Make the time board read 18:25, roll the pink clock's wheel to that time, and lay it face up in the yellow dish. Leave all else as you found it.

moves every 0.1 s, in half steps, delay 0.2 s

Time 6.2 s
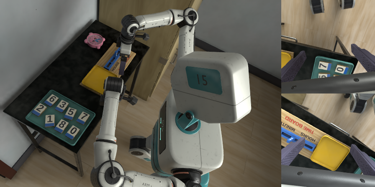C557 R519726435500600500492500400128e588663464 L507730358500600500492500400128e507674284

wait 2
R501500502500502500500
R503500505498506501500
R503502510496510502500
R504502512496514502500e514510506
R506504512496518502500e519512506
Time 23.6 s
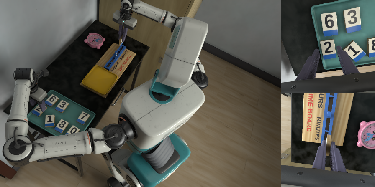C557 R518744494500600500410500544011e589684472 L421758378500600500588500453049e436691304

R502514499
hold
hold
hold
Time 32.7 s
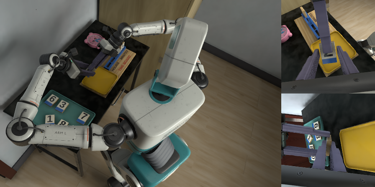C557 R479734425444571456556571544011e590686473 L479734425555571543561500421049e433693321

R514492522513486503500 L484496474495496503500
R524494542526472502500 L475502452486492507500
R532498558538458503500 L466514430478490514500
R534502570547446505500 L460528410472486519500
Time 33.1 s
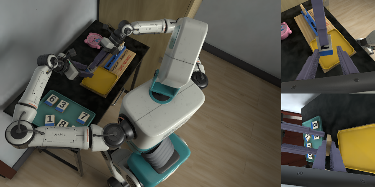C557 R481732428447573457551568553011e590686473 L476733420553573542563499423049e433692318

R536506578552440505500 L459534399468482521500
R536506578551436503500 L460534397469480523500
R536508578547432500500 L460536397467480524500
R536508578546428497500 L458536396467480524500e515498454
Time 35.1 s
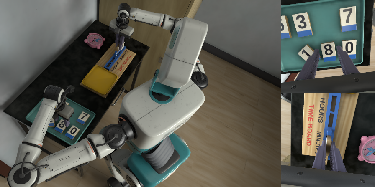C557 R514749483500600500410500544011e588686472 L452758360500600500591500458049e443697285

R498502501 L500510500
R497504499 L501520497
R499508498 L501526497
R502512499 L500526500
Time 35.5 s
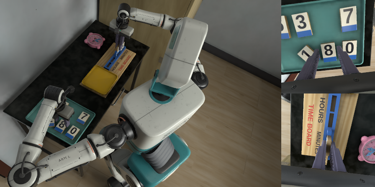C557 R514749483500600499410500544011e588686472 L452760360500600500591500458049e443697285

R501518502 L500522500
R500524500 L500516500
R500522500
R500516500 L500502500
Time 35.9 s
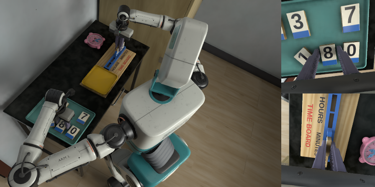C557 R514752483500600499410500544011e588687473 L452765360500600500591500458049e443698285

hold
R500502500
hold
hold
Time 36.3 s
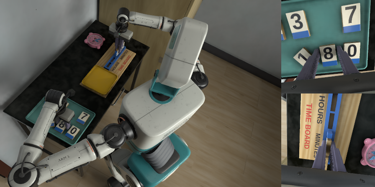C557 R514755482500600499410500544011e588689473 L452766360500600500591500458049e443698285

R500500500500500500523 L500500500500500500460
L500500500500500500460
L500500500500500500460
hold
L500500500500500500460
L500500500500500500490
R500494500 L500494500500500500490
R500480500 L500486500500500500490
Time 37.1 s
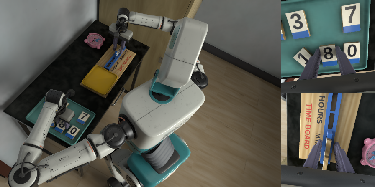C557 R514755483500600500410500544034e588689473 L452766360500600500591500458041e443698285

R496466493499506503500 L504474512503502496500
R491454482494520505500 L512462532507506492500
R483454466488538508500 L524456555511512487500
R471462448481556512500e508484498 L536458578517516480500
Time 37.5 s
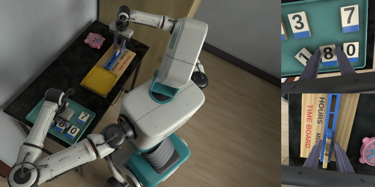C557 R513751482499600499411499546034e589687473 L453762361501600501590499457041e443698285

R464468435476570515500 L541460593522518477500e480476549
R462472432472574515500 L542460600526520476500e483476545
R462472430468576512500 L543460601527520475500
R462474430463576508500 L543460601528518476500
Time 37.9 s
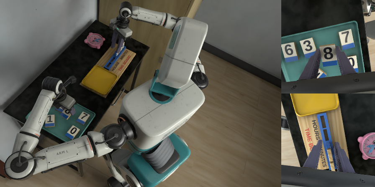C557 R508742471488599489437501577034e591683472 L460753377515598512584493447041e439694295

R462472430460572505500 L543460601529518478500
R462472430457572504500 L542460600532518479500
R462472430455570501500 L542460598532518479500
R462470430453568500500 L542458598530516480500
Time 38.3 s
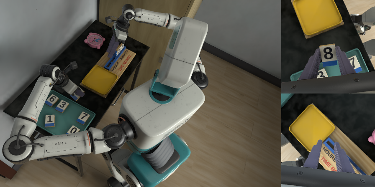C557 R499736455471592475487523597034e594684473 L469744399535589527574491433041e435691307

R462470432449564497500 L535464585528512484500e495502547
R463472433446560496500 L528472562522510486500e498502535
R462484439453552495500 L517482536513506491500
R462502448464538496500e490498498 L506494515
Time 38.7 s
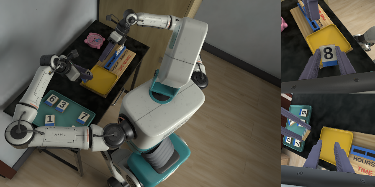C557 R491729439455581463535555576034e596684473 L478735420552576540564497423041e433691319

R465516458479522498500 L500500504
R468526469491508500500
R476528481
R486520489500500500500
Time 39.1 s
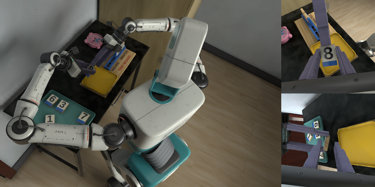C557 R483729427445571457555570545034e593684473 L480733425556571543562499421041e433692322

R493510495
hold
hold
hold
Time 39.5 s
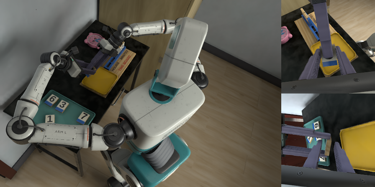C557 R479733424444571456556571544034e589686473 L480733425556571543562499421041e433692322

R500500500500500500466
hold
hold
hold
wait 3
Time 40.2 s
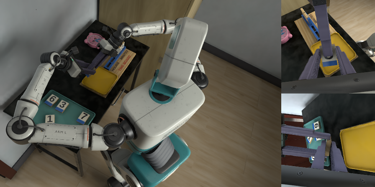C557 R479733424444571456556571544011e589686473 L480733425556571543562499421041e433692322

hold
L500498500502500499510
L500498500502500499508
hold
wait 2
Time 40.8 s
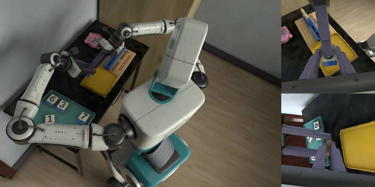C557 R479733424444571456556571544011e589686473 L480733426556571543562500421041e433692322

R500498500
R502496504 L496498497498500501500
R506492508503496501500 L491494491
R514492518513486503500 L481496476492494502500
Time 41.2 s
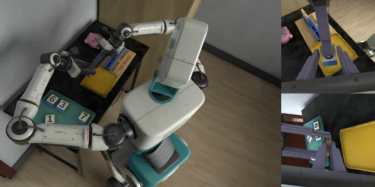C557 R479734424445571456556571544011e589686473 L480733425556571543562500421049e433692322

R520494530527472504500 L465502455482484505500
R523498544539460505500 L451514435472476508500
R526504554547448505500 L443526419463470508500
R526508559551438503500 L438534410460464509500
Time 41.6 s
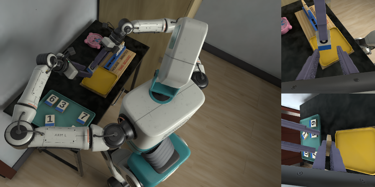C557 R482732430449576459546564561011e590685473 L474732418550576541568494427049e434691317

R527506560551434503500 L437536409459460512500
R527506560549432499500 L436534407460458514500e512492453
R527508560546430497500 L436534407463458515500
R527506560541428497500 L436534407466458517500
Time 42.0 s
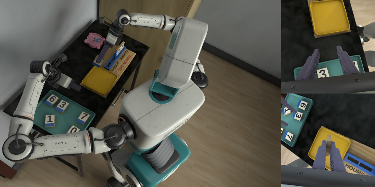C557 R488733443464588470506534594011e587683472 L460740398534590528587482454049e435690306

R527504560537426494500 L436534407467456519500
R528504560535424489500 L437532409471456522500
R528506560531424486500 L439534412473458523500
R527508556527428486500e477486487 L450538429478464518500
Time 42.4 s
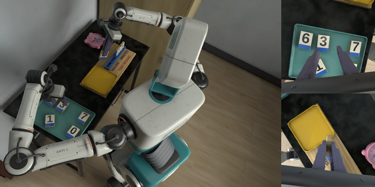C557 R494734457481597483453506588011e582681470 L446747377515598513599487490049e439692295

R528512551522432486500 L466540452484476513500
R531520534517448489500 L481536472491488509500
R533536512510470493500 L492526488497494504500
R531544500505486497500 L499514498
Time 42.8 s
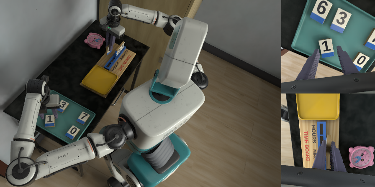C557 R500737469497600496415500553011e577679467 L437756363501600501599499515049e441695289

R521544493
R512538494
R506526495499500498500
R504514498
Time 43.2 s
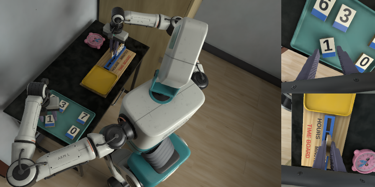C557 R506746469500600500410499544011e581682470 L436758362500600500599500516049e442696288

hold
hold
hold
R497502499 L500510500
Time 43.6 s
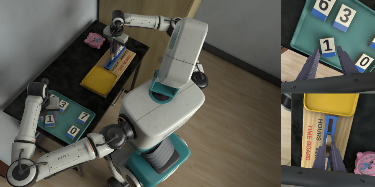C557 R507749468500600500410500544011e582684470 L436758362500600500599500516049e442696288

R497504499 L500520500
R500508500 L500526500
R500510500 L500526500
R500518500 L500522500
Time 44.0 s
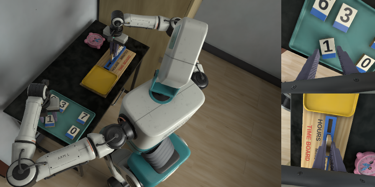C557 R507749468500600500410500544011e582684470 L436761362500600500599500516049e442697288

R500524500 L500516500
R500522500
R500516500 L500502500
hold
